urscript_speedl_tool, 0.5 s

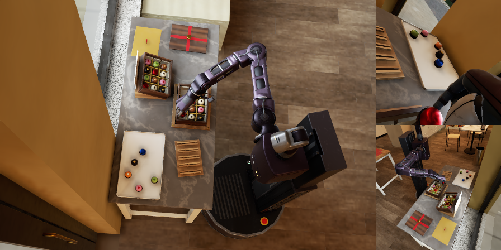R 112 1776 696, -10 99 -10, -75 -14 -64, 13, tips 13 21 105, 13 57 105, 6 37 58, -8 34 52, -17 33 47. Base. Camera 2683, 7 94 34, 100 -8 0

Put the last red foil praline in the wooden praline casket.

speedl(in_tool([-0.001, -0.011, 0.036, 0.00, 0.00, 0.00]), a=5)
rq_move(255)
set_thumb([0.000, 0.000, 0.000])
set_index([0.000, 0.000, 0.000])
set_middle([0.000, 0.000, 0.000])
set_ring([0.000, 0.000, 0.000])
set_little([0.000, 0.000, 0.000])
set_base([0.000, 0.000, 0.000])
